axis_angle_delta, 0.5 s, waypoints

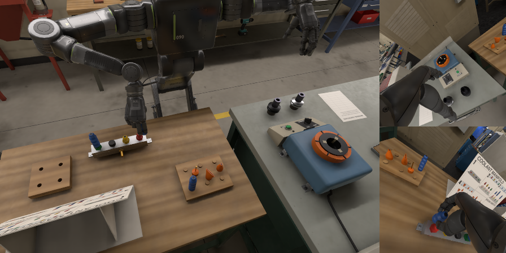R 375 -290 967, 1 0 -100, 98 -21 1, 19, tips 15 29 124, 24 64 125, 6 63 125, -10 42 56, -22 42 51. L 334 350 1224, 0 0 -100, -100 0 0, 96, tips 15 12 123, 21 -106 124, 4 -106 125, -13 -107 122, -28 -104 102. Base. Camera 917 -317 1640, -57 25 -78, 33 94 6

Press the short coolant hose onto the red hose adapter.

right position: -1.9 -2.2 -1.0; rotation: 0.01 0.11 -0.99 3.3; gripper: 0.4; thumb: 0.0 1.0 -0.3; index: -0.1 -0.6 -0.2; middle: 0.0 -0.6 -0.2; ring: 0.0 0.1 0.0; little: 0.1 -0.1 0.0
left position: 0.0 0.0 0.0; rotation: 0.91 -0.35 0.23 0.1
base: 0.0 0.0 0.0
